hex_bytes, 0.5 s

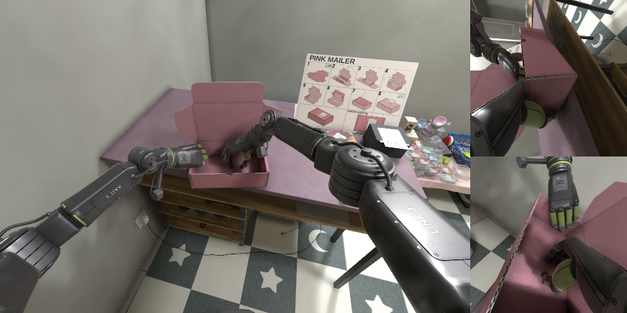R 6 554 512, 0 100 2, -98 0 20, 24, tips 14 29 122, 20 65 123, 4 71 124, -13 74 122, -27 77 109. L -146 544 527, -4 70 71, -100 2 -8, 7, tips 18 -40 124, 21 -61 124, 4 -62 124, -12 -63 121, -27 -62 109. Base. Head 3 46. Camera 1369, 0 70 71, 100 0 0

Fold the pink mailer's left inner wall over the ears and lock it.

7D97E57867FA7F579E9AF80080080080080080080080080080080080080080080080F7F98118027FD7F4FFF8008128088008008008008008007FF80D802800800800800800800800800
